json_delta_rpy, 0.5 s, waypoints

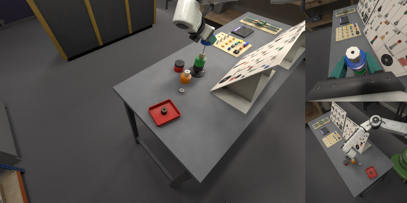R 845 -415 211, -1 -80 -60, -100 1 0, 55. Base. Head -36 54. Camera 502 152 546, 48 -34 -81, -59 -81 0

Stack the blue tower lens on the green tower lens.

{"arm": {"position": {"x": 0.2, "y": -0.9, "z": -6.6}, "grip": 0.51}, "base": {"forward": 0.1, "left": 0.3, "turn_left": 0.0}, "head": {"pan": 0.1, "tilt": 0.0}}
